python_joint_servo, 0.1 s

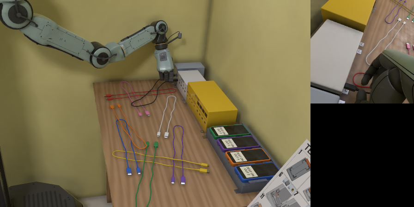R joints -17 49 60 -21 -108 122, 776 140 54, 30 27 -91, -24 -91 -35, 4, tips 22 40 129, 24 73 131, 8 52 90, -13 49 80. Torso joints 551. Base. Camera 123 -1372 830, 31 81 -49, 94 -33 5
arm.servo_j([-0.299, 0.857, 1.041, -0.372, -1.883, 2.123])
arm.gripper.move(0.004)
arm.move_thumb(0.022, 0.040, 0.129)
arm.move_index(0.024, 0.073, 0.131)
arm.move_middle(0.008, 0.052, 0.090)
arm.move_ring(-0.013, 0.049, 0.080)
torso.move(0.551)
base.move(0.000, 0.000, 0.000)

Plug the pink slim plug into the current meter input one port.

arm.servo_j([-0.287, 0.821, 1.198, -0.341, -1.931, 2.106])
